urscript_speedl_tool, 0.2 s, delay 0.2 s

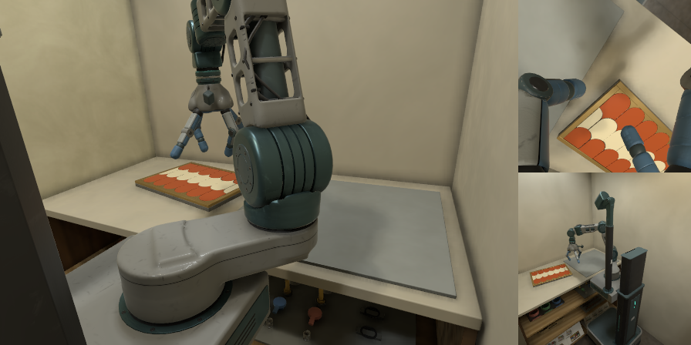R -121 192 762, 0 100 0, -79 0 62, 67, tips 0 -43 158, 124 0 138, 0 43 157, -124 0 138. Base. Camera 379, -2 33 94, 100 5 0

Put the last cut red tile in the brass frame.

halt
